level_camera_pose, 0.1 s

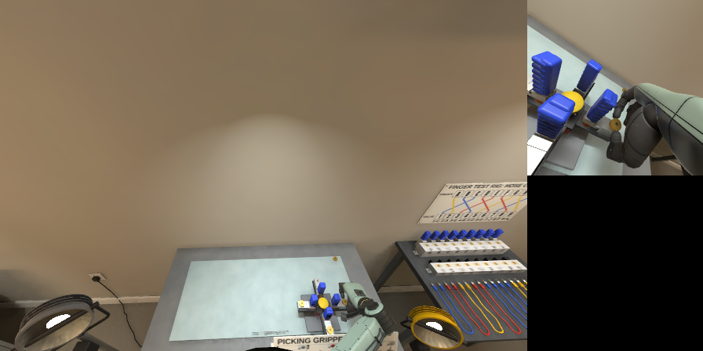R 364 961 341, 0 100 0, 9 0 100, 12, tips 17 34 128, 29 78 131, 8 54 89, -13 49 79. Base. Camera 1071, 0 60 80, 100 0 0
R591740335500600500509500600012t500500500i500500500m500500500r500500500 B500500500

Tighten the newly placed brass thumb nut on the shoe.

R591740335500600500509500600006t490504500i509494500
